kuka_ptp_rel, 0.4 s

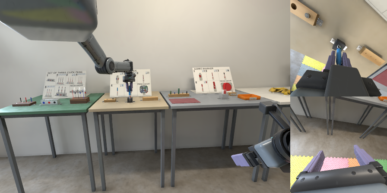R joints 66 70 -120 97 3 16 -147, 444 -307 83, 42 64 -65, 91 -30 30, 94. L joints 30 24 32 55 28 -94 18, 462 655 107, 0 -1 -100, 100 -7 0, 23. Torso joints 529. Base. Camera 12 -477 340, 46 86 -24, 88 -47 -2

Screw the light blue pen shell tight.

R: PTP_REL {A1 -0.11, A2 -0.10, A3 -0.02, A4 -0.13, A5 0.12, A6 0.03, A7 0.00}
L: PTP_REL {A1 6.05, A2 0.34, A3 -2.14, A4 -8.26, A5 23.14, A6 4.30, A7 25.03}
SET_torso({t1 0.9})
